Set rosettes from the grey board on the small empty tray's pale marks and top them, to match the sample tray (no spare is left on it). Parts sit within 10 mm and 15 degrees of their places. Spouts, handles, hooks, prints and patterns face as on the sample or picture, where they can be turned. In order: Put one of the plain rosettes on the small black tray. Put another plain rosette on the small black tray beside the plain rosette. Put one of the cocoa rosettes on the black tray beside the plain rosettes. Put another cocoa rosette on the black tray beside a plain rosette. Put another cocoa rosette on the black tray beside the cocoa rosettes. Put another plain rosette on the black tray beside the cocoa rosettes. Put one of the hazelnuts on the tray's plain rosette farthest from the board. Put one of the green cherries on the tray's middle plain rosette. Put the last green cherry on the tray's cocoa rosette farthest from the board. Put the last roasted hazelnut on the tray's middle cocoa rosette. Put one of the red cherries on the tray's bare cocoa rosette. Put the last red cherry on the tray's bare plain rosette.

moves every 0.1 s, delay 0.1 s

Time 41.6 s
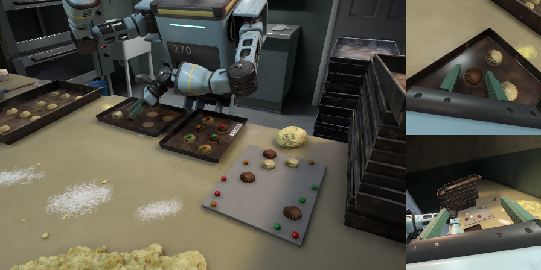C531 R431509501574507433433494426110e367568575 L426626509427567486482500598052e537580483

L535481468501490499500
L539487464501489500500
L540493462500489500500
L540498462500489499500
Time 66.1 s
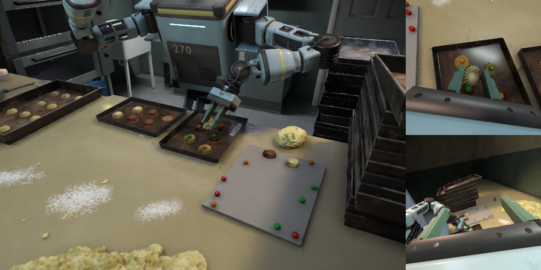C531 R431509501574507433433494426110e367568575 L499619470444572458441501580035e605565499

L462500539500515500500
L462500540500515501500
L463501540501515500500e470507481
L463501540501515500500e466506480
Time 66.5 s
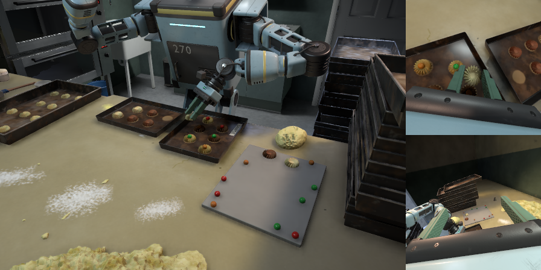C531 R431509501574507433433494426110e367568575 L482619488436572472460500592035e593569491

L464503540500515500500
L465508540500515500500
L468511537500513500500
L472515533500512500500
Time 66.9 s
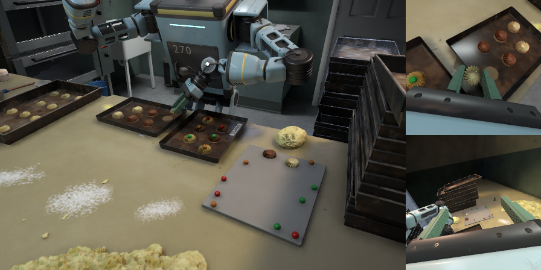C531 R431508501574507433433494426110e367568575 L467622505432572487481500598035e576574484

L479519526500509500500
L485521519500506500500
L491519511500504501500
L497517505
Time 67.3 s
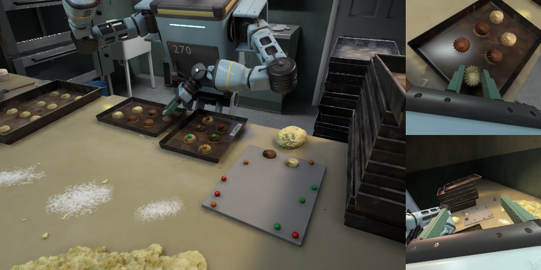C531 R431509501574507433433494426110e367568575 L460631514431572494492501600035e567581484

L500512501500501500500
L500507500
hold
L500501500
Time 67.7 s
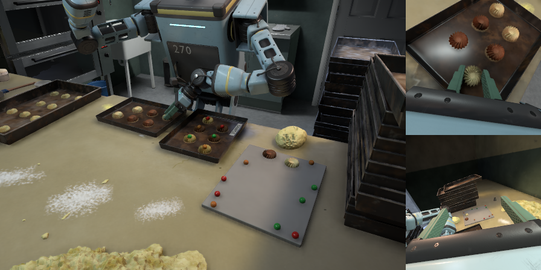C531 R431509501574507433433494426110e367568575 L460634514431572494493501600035e567583484

hold
hold
L500500500500500500517
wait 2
L500500500
